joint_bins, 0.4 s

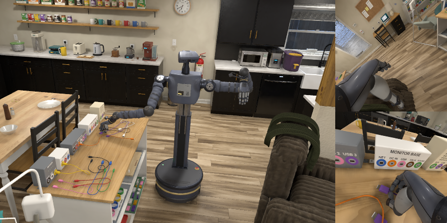R joints 57 6 106 84 -49 -35 21, 340 -706 14, 32 -16 -93, -46 -89 0, 0, tips 17 36 106, 19 53 107, 6 44 69, -10 41 61, -21 40 56. L joints 8 89 34 111 91 -95 20, 410 452 472, 0 0 -100, -100 0 0, 96, tips 15 12 123, 21 -106 124, 4 -106 125, -13 -107 122, -28 -104 102. Torso joints 800. Base. Camera 2308 119 1198, -90 -11 -42, -13 99 4

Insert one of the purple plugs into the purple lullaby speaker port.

133 127 124 137 127 121 124 1 128 128 128 128 128 128 128 128 128 128 128 128 128 128 128 128 128 128 128 128 128 128 255 128 128 128 128 128 128 128 128 128 128 128 128 128 128 128 128 128 128 128
